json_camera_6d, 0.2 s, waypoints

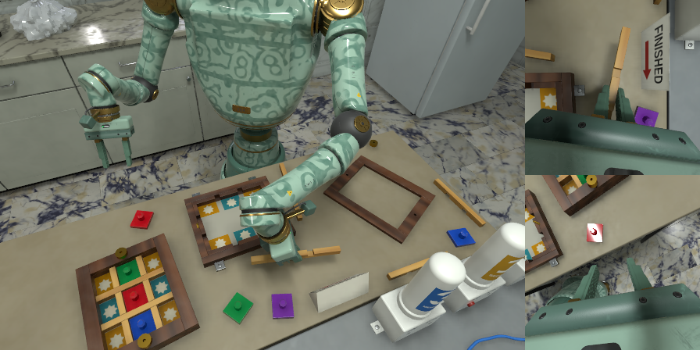R -396 -35 875, 4 92 39, -99 9 -12, 50. L 80 189 770, 41 57 71, 14 73 -67, 13. Base. Camera 761, 1 -67 -74
{"right": {"position": [-0.396, -0.035, 0.875], "rotation": [0.148, 0.384, -0.911, -0.988, 0.094, -0.121], "gripper": 0.050}, "left": {"position": [0.080, 0.189, 0.770], "rotation": [0.900, -0.377, -0.217, 0.143, 0.728, -0.671], "gripper": 0.013}, "base": [0.000, 0.000, 0.000]}

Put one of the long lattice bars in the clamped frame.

{"right": {"position": [-0.396, -0.035, 0.874], "rotation": [0.142, 0.389, -0.910, -0.989, 0.098, -0.112], "gripper": 0.050}, "left": {"position": [0.075, 0.168, 0.762], "rotation": [0.907, -0.277, -0.319, -0.013, 0.736, -0.677], "gripper": 0.000}, "base": [0.000, 0.000, -0.001]}
